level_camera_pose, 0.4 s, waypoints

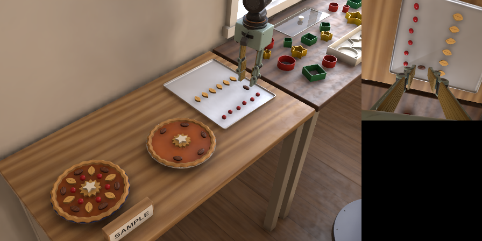R 265 941 1298, 0 100 0, -74 0 68, 43. Camera 998, 0 67 74, 100 1 0
R566735574500600500426500568043

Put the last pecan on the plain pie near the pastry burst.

R567742574500600500428500569043
